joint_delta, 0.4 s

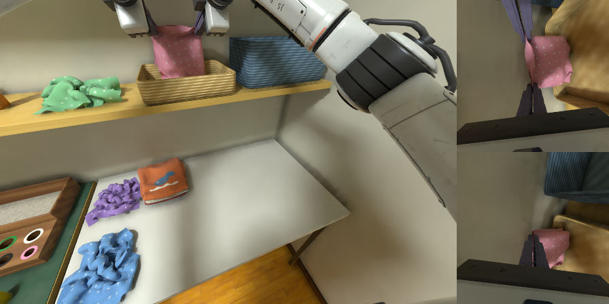R joints 107 11 -68 52 -122 59 122, 775 -53 1365, 89 24 -39, -39 -6 -92, 4. L joints 113 14 -82 60 -124 64 -37, 756 81 1367, 92 -6 -38, -39 -5 -92, 4. Torso joints 398. Base. Head -12 40. Camera 153 -17 1377, 75 -16 -64, -21 -98 0

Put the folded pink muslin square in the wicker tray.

R507500506502545579489497 L502496516497564562481498 B500500500
